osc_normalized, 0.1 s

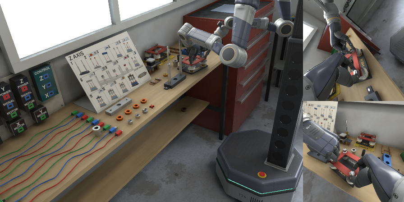R 387 59 79, -6 53 -85, 99 12 0, 3, tips 15 33 124, 16 59 125, 7 45 63, -10 42 56, -22 42 51. L 407 162 80, 25 0 -97, -1 100 0, 3, tips 21 -33 123, 16 -58 126, 7 -45 63, -10 -43 56, -22 -42 51. Base. Camera -336 1414 698, 56 -65 -51, -79 -61 -8

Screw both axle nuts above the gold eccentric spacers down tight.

[0.000, 0.000, 0.000, 0.000, 0.000, 0.000, 1.00, -0.011, -0.091, 0.058, -0.015, 0.085, 0.059, 0.000, 0.000, 0.000, 0.000, 0.000, 0.000, 0.000, 0.000, 0.000, 0.000, 0.000, 0.000, 0.000, 0.000, 0.000, 1.00, 0.012, 0.081, 0.044, -0.017, -0.097, 0.071, 0.000, 0.000, 0.000, 0.000, 0.000, 0.000, 0.000, 0.000, 0.000, 0.000, 0.000, 0.000]
